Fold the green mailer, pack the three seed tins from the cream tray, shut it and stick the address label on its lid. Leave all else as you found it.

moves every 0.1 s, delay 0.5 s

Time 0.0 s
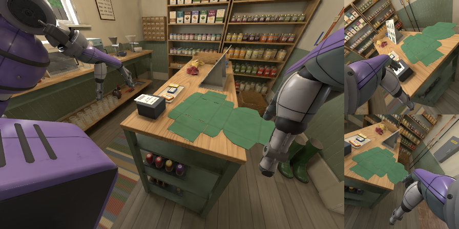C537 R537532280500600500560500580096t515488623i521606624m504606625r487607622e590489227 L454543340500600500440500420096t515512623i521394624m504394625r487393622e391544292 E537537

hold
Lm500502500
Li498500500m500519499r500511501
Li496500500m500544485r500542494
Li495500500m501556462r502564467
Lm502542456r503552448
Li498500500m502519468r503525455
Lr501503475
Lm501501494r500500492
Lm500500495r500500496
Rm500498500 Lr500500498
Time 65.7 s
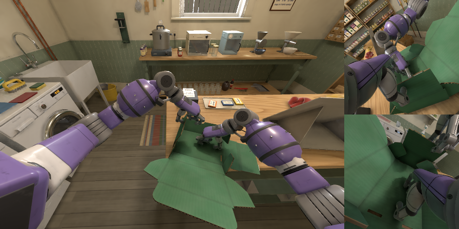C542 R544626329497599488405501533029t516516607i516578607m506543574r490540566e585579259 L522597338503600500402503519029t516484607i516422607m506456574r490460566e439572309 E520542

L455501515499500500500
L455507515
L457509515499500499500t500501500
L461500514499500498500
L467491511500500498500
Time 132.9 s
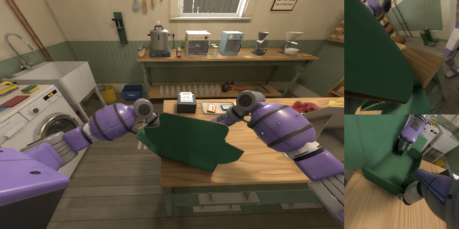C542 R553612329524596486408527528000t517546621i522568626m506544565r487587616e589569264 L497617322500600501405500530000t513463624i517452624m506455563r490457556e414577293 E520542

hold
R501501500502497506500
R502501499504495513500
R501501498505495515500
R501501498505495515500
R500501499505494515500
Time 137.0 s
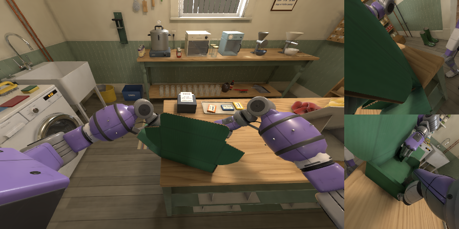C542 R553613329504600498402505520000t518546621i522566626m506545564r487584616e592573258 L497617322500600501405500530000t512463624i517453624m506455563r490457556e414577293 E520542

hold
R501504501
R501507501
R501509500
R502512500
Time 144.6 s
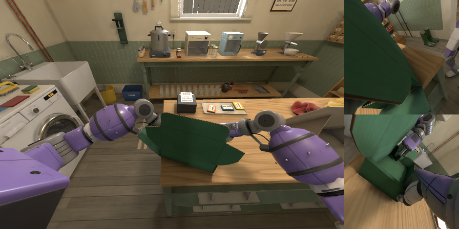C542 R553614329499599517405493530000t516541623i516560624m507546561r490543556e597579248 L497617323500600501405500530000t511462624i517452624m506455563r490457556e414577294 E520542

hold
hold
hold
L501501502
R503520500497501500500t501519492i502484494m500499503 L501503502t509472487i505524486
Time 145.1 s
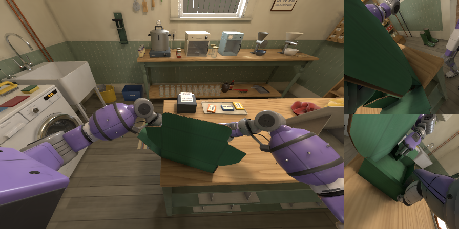C542 R553614329499599517405493530000t516541623i516560624m507546560r490543556e597579247 L497616322500600501405500530000t512462624i517452624m506455563r490457556e414577294 E520542

R502515500496501501500t503526488i504477490 L501506502t509470486i505526485
R501510501t503527487 L501508502
R500505502496500501500i504477489 L501508502
R501503503496500505500m500499502 L501508501
R502503503497500511500 L500508502
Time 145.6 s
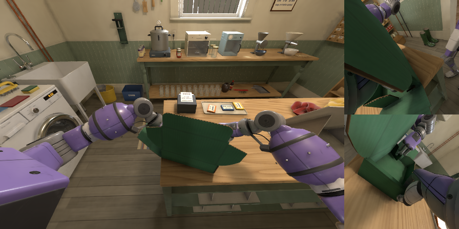C542 R553614329499598517405493530000t516541623i516560624m507546560r490543556e597579247 L497616322500600500404500530000t512462624i517452624m506455563r490457556e414577294 E520542

R502503502498499514500t502526487i502476489 L500508502
R502504501498499515500
R502504501498499516500
R503504502498499516500
R502504502498499513500
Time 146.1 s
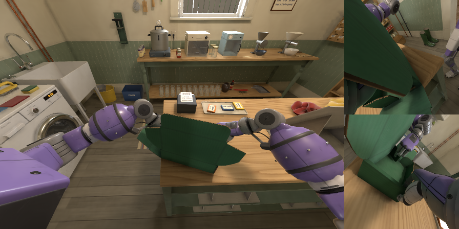C542 R553614329493599513406489531000t517541623i519559624m507546562r490543556e596579248 L497617322500600500404500530000t512462624i518453624m506455563r490457556e413577293 E520542

hold
R500504501
hold
hold
hold
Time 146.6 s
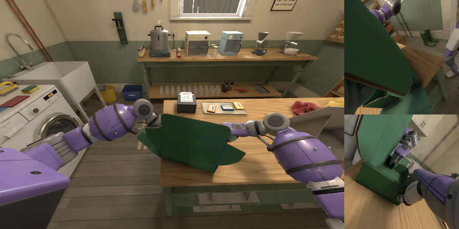C542 R553614329469594510410467529000t515541623i516559624m507547564r490543556e594581248 L497617322500600501404500530000t512462624i518452624m506455563r490457556e414577293 E520542

R499505501500501495500t504524488i504479490
R497506501501501488500t504522490i504481491
R496507501501501485500t503520491i503482492
R496508500501501486500t502519492i503483493
R497511499501501491500t501518492i502484493
R498513500500500496500
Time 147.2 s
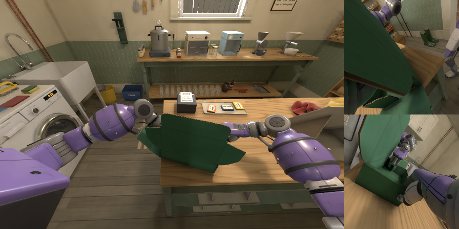C542 R553614329468594511411466529000t515541623i516559625m507546564r490543556e593582248 L497617322500600500404500530000t512462624i518452624m506455563r490457556e414577293 E520542

R498516500498500498500i501485494
R498518500498500498500t500517493
R498521500498500497500i501486494
R499523499
R499523499i502487495
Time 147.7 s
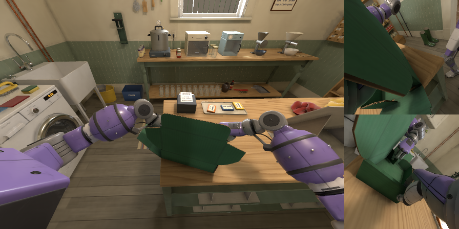C542 R553614330486598516406482530000t517541623i517559624m507545561r490543556e595580247 L497617322500600501404500530000t512462624i518452624m506455563r490457556e414577293 E520542

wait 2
R499524499t499513495i501491497
Rt500511497i501493498
R499525499t499509497i500495498
Rt499507498i500497499
R499526499t499507498i500498499
Rt499506498
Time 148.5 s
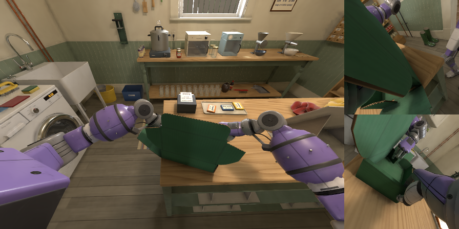C542 R553614330488598517406484530000t517539624i516559624m507546560r490543556e595580248 L497617323500600501404500530000t512462624i518452624m506455563r490457556e414578294 E520542

Ri500499500
Rt499506498m500499505r500500501
Rt499506498i500499500
R500526498i500499500
Rm499499506r500499501
hold
Rt499505499i500499500
Rm500499507r500500501
R500525498496499498500t499507498i501498499
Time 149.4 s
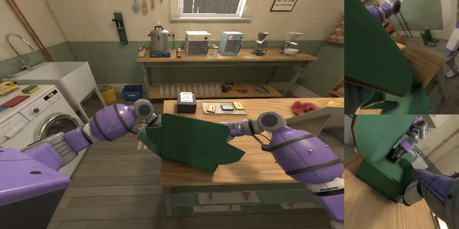C542 R552614331488598517406484530000t517538624i516560624m507545559r490543557e595580248 L497617322500600501404500530000t512462624i518452624m506455563r490457556e414578294 E520542

R500519499494499497500t499509497i501495498m500500505r500500499
R500511500492499497500m500500504r500501498
R499504502493499497500t499509497
R498498504493500497500i501494498m500500503 Lt507470486
R499497504490499499500
R499497504487499500500
R500499503486499501500t501508497
R500499503486499501500
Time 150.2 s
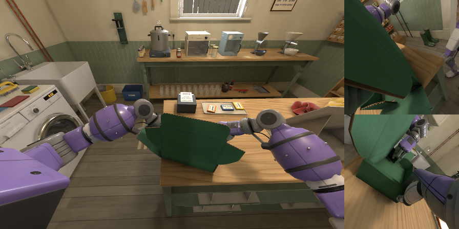C542 R552614330491599512405488529000t516540624i516561624m507545560r490543557e595579250 L497617322500600500404500530000t512462624i518453624m506455563r490457556e414577293 E520542

R500500503486499501500
R500500503486499501500
R500501504486499501500
R500501504487499501500
R500501502492499501500
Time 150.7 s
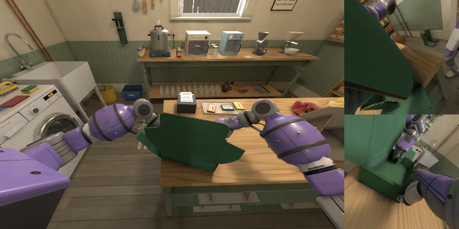C542 R552612330492599492405494530000t515540624i516560624m507545562r490543556e590573260 L497617322500600501404500530000t512462624i518453624m506455563r490457556e413577293 E520542

hold
hold
hold
Rt503504499i500496499
Ri500497499r500499502
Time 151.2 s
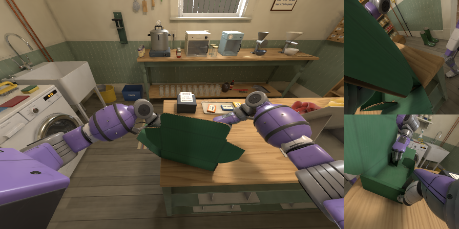C542 R552612331490595470404499528000t515541623i516561624m506545563r490543556e583567269 L497617322500600501404500530000t511462624i518452624m506455563r490457556e414577293 E520542

hold
Rr499499502
Rt502504499r499500502
Ri501495499
Ri501496499r499500502
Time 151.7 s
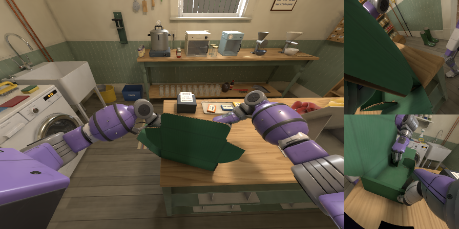C542 R552612331490594468404499528000t515541623i516561624m507545563r490543556e582566270 L497617322500600500404500530000t511462624i518452624m506455563r490457556e414577293 E520542

Rr499500502
Rt501504499r499500502
Rr500500502
Rr500500502
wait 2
R500500502497500503500r500500506
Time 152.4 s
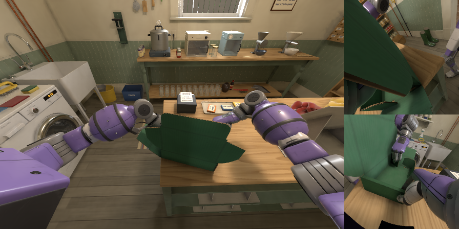C542 R552612331490594467404499528000t515540624i516562625m507545563r488542561e582566270 L497617322500600500404500529000t511462624i518452624m506455563r490457556e414577293 E520542

R501499503494499507500
Rr500501506
R500500501499500501500r500501507
Ri500497499r500502507
Rr500502507
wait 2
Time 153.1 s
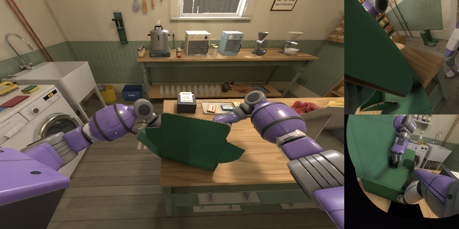C542 R552611331485592463404496528000t515540624i516562625m507545563r488542567e579564273 L497617322500600500404500529000t511462624i518452624m506455563r490457556e413577293 E520542

Rr502495500
Rr501498502
Rr500504507
Rr499504507
Rr499504507
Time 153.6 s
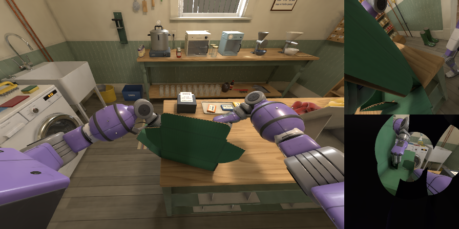C542 R552611331484591463404495528000t515540624i515563625m507545563r488544577e578564274 L497617322500600500404500530000t511462624i518452624m506455563r490457556e414577293 E520542

Rr500505507
Rr500505507
Rr500506507
Rr500506506
Lt509470486
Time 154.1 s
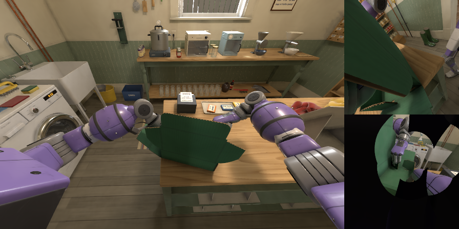C542 R552611331484591463404495528000t515540624i515563625m507545563r488545583e578564274 L497617322500600500404500529000t511462624i518452624m506455563r490457556e414577293 E520542

hold
hold
hold
hold
hold
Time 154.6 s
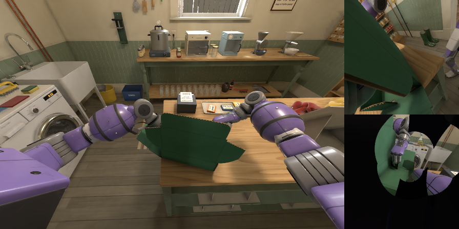C542 R552611331484591463404495528000t515540624i515563625m507545563r488553594e578564274 L497617322500600500404500529000t511462624i518452624m506455563r490457556e414577293 E520542

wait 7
R500500500505501498500
R499501499510501496500
R499501498513502495500e523514478
R499501499513502495500
R499502498513501495500r500506505
R499502498512501496500r499507505
R499503498512502496500r499508505
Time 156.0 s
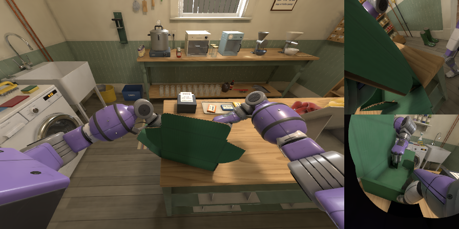C542 R552611331486594468404496528000t515540624i515563625m507545563r488555595e580565272 L497617322500600500404500530000t512462624i518452624m506455563r490457556e414577293 E520542

R499503499512502496500r499507505
R499503499507501497500
Rr501500503
hold
hold
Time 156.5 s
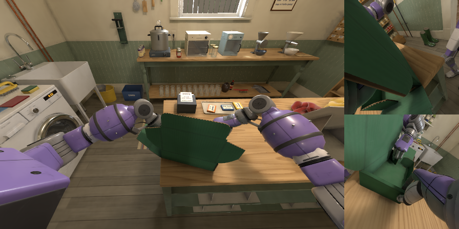C542 R552612331496600494405498531000t516540624i516562624m507545563r488561600e592573258 L497617322500600500404500530000t512462624i518452624m506455563r490457556e414577293 E520542

hold
hold
Rt501509497i503494500r500507500
Rt504522490i503488496r502505498
Ri503488496r503508502
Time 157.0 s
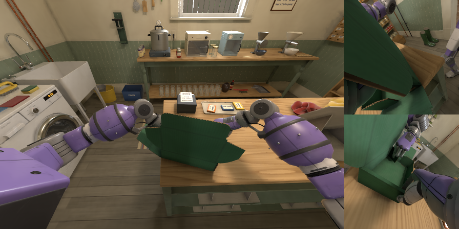C542 R552612331498600501405498531000t515540624i516562624m507545563r488563604e593574256 L497617322500600500404500530000t512462624i518452624m506455563r490457556e414577293 E520542

Rr502501503
Rt503518491r499495502 Lt507470486
Rr498495502
Ri501488496r498495502
hold
hold
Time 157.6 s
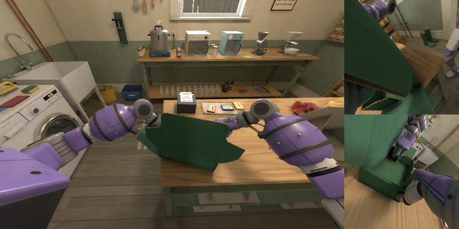C542 R552612331498600501405498532000t516543623i518561625m507545563r490569604e593574256 L497617322500600500404500530000t512462624i518453624m506455563r490457556e413577293 E520542

hold
R498502500
R499502500
hold
R500503500
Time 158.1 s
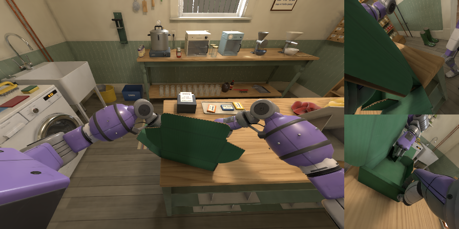C542 R552612331498600501405498532000t516543622i519561625m507545563r488564608e593574255 L497617322500600500404500530000t511462624i518452624m506455563r490457556e413577293 E520542

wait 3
R500506499
R500510499
R500513499
R500515499
R499517498
R499519498r501501503
R500522498498499499500r501500503
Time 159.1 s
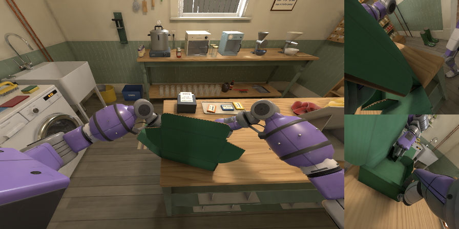C542 R553613331498600501405498532000t517544622i519562625m507545563r488563608e594574255 L497617322500600500404500529000t511462624i518452624m506455563r490457556e414577293 E520542

R500524498
Rr500501503
Rr500502503
Rr499504503
hold
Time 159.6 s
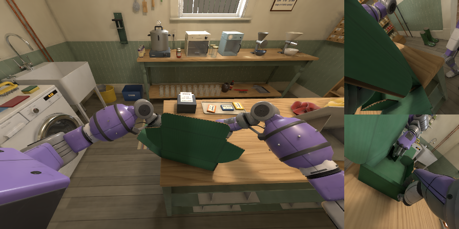C542 R553614331497600503405496531000t517544621i519562625m507546562r489564610e593575255 L497617323500600501404500529000t511462623i518452624m506455563r490457556e414578294 E520542

Rr499506503
Rr500504503
hold
R500519498 L499507502
R500515498 L499505502
R500511499 L499504502
R500507499 L499503501
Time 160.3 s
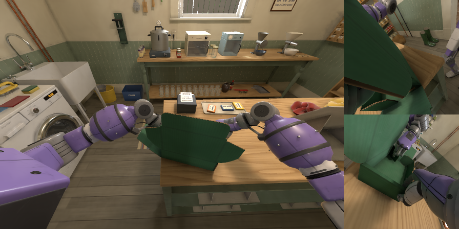C542 R553614331497600504405496531000t517543622i519562624m507546561r488568614e593575255 L497617322500600501404500529000t511462623i518452624m506455563r490457556e414578294 E520542

R499504499 L500502501
R499500500 L500502501
R499500500
Rr500499500
hold
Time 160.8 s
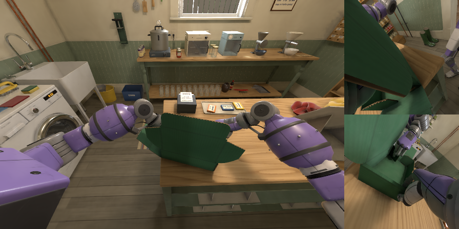C542 R553613331498600502405497531000t517543622i519562625m507545562r488571617e593575255 L497617322500600500404500530000t511462624i518452624m506455563r490457556e413577293 E520542

Rr500498499 L500502500
Rt499499502i500502500
Rt497495504i500503500r501499499
Rt497496503i500504500r501500500
Rt496493502r501501501
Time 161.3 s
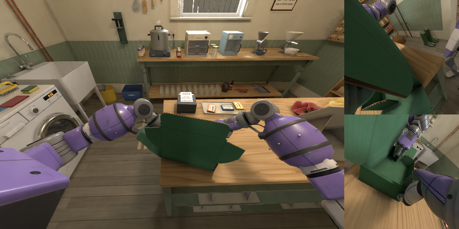C542 R553613330498600501405498531000t517544622i519562625m507545563r488571617e593575255 L497617322500600500404500530000t511462624i518452624m506455563r490457556e413577293 E520542

Rt498496501i499497499r500503501
Rt500500499i499492499r500504502 Lt509470486
Rt502503499i500490499r499504501
Rr499503501
Ri501490498r499501499
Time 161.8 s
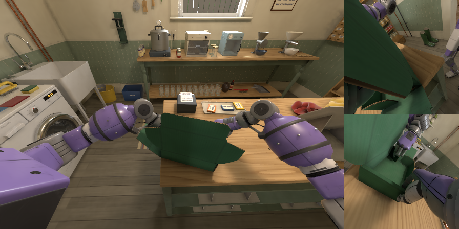C542 R552613330498600501405498531002t514539625i519567625m507545563r489569616e593575255 L497617322500600500404500530000t511462624i518452624m506455563r490457556e414577293 E520542

Rt501502499i501492497r500498499
Ri501495498r500496498
Rt500503498i500500499
Rt500504498i500503499r501498500
Rt500505498i499504500
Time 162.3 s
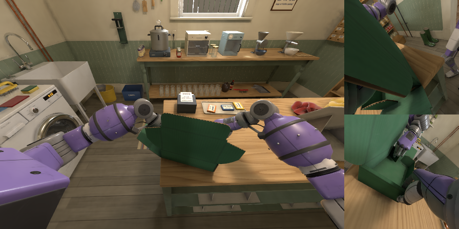C542 R552613330498600501405498531000t514538625i519563625m507545563r488573618e593575255 L497617322500600500404500530000t511462624i518452624m506455563r490457556e414577293 E520542

Rt500506498i499504500r502500501
Rt500507498i498501501
hold
hold
Rt499499501i503498500r499499499
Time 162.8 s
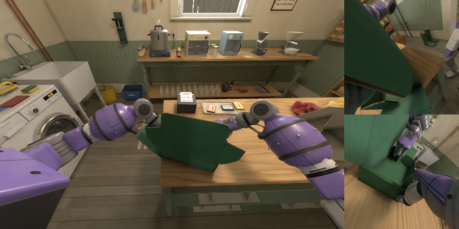C542 R552613330498600501405498531000t515539624i519564624m507545563r488570616e593575255 L497617322500600500404500530000t511462624i518452624m506455563r490457556e414577293 E520542

Rt503520491i503491499r498499499
Rt503520491i502488497r497499499
hold
Rt502516493
Ri500494498r501500500
Rr502501501
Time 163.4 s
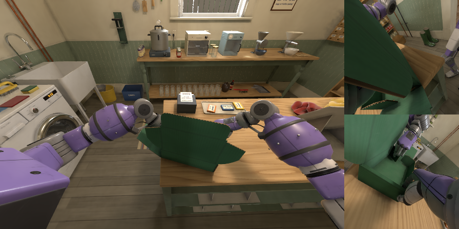C542 R552613330498600501405498531001t515540624i518568626m507545563r489571617e593575255 L497617322500600500404500530000t511462624i518452624m506455563r490457556e414577293 E520542

Rt503516493
hold
hold
R499500500500496501500
R499500500500492501500r501499499
R499500500500491500500 L500501500
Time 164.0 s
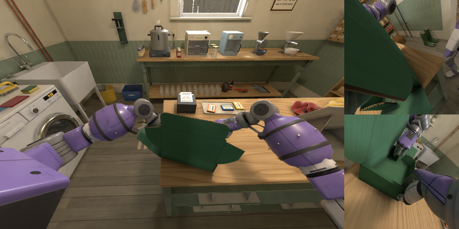C542 R553613330499600501405498531000t516543623i520563625m507545563r487570616e593575255 L497617322500600500404500530000t511462624i518452624m506455563r490457556e413577293 E520542

R499500500500491500500
R499500500499490500500r501501500
R498500500499491500500i500492498r500502501 L500500500
R498499499500494500500
hold
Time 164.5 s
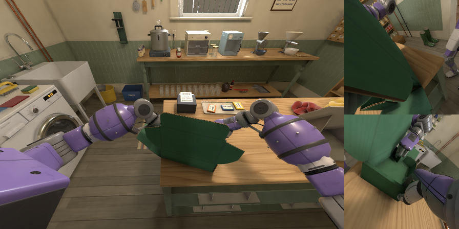C542 R553613330498600501403498524000t516544623i520564625m507545563r488570616e592574256 L497617322500600500404500530000t511462624i518452624m506455563r490457556e413577293 E520542

R499500500
hold
hold
hold
R499503499
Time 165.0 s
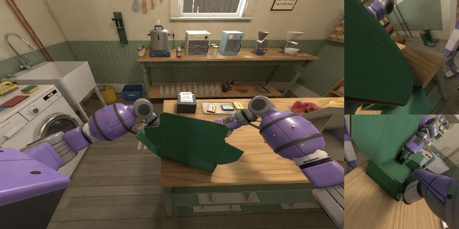C542 R553613330498600501401498511000t518545623i520565625m507545563r488570616e591572259 L497617322500600500405500530000t511462624i518453624m506455563r490457556e413577293 E520542

R499506499
R500508499
R500510499
R500513499
R500515499r500502500
R500515499r500503500 L500501501
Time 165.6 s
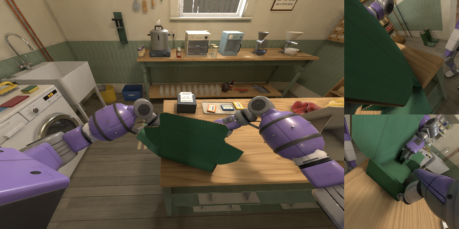C542 R553613331498600501401498511000t518545622i520565625m507545562r488570616e590572260 L497617322500600500404500530000t511462624i518453624m506455563r490457556e413577293 E520542

R500515499
Rr500504501
hold
hold
hold
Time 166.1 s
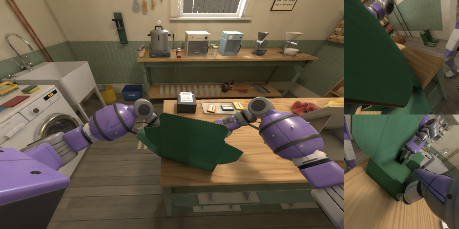C542 R553614331497600502401497511000t518545623i520565625m507545562r488570616e590573260 L497617322500600500404500530000t511462624i518453624m506455563r490457556e414577293 E520542

R500514498502500497500
R500514497506500496500
R500513496507499496500
R500513495507499496500
R500515496504500497500
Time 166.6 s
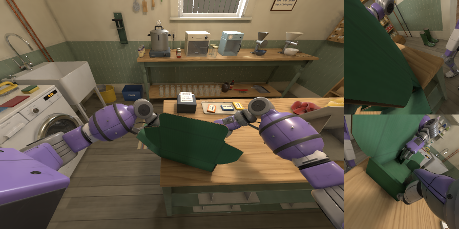C542 R553614331497600502401497511000t518545622i520565625m506546562r487571617e590573260 L497617322500600500404500530000t511462624i518453624m506455563r490457556e413577293 E520542

R500517497r501497499
R501519497r502495498
R501520497499499499500r502494498
R501521497 Lt511470486i505525485
Rr502498500
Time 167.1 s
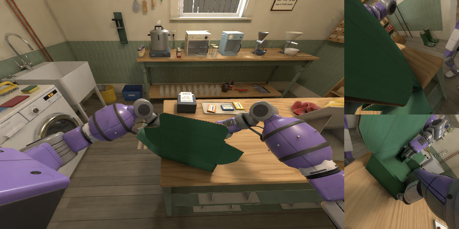C542 R553614331502599515401500511000t519545622i520565625m507546562r487572617e593575255 L497617322500600500404500530000t511462624i518453624m506455563r490457556e413577293 E520542

Rr502500501
hold
hold
R500518498493501502500t497501500i496496499m500498512r501472470
R499517499489504505500t498510495i497487495m500498510r501471450
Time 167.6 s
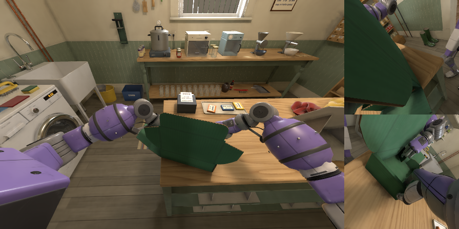C542 R553614331501599517401499511000t519545622i520564625m506546561r489568616e594576254 L497617322500600500404500530000t511462624i517453624m506455563r490457556e414577293 E520542

R499515500487505507500t500521489i500477490m500499507
R498513502486506507500t502525487i503475489m500501502
R498512503486506506500m500501501
R498511503487506506500m500501500r500500497
R498510502491504504500r500500497
hold
Rm500499500r500500497
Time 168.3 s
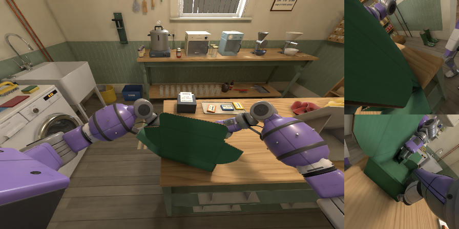C542 R552614331494600505402493516000t516543623i516562624m507543564r490540572e592575257 L497617322500600500405500530000t511462624i517453624m506455563r490457556e413577294 E520542

hold
Rr500500497
hold
Rr500501497
hold
